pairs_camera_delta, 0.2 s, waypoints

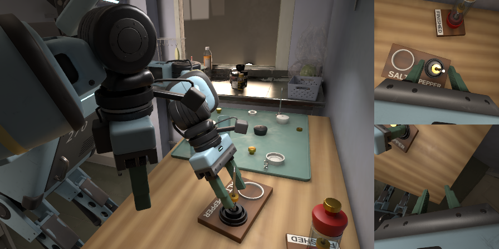R -68 95 362, 5 91 40, 29 37 -88, 39. L 103 152 552, 47 88 10, -53 37 -76, 60. Base. Camera 1272, -5 -91 -41

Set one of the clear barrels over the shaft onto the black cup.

L: position x=+0 y=+0 z=+0 grip=+7 | base forward=+0 left=+0 turn_left=+0.0
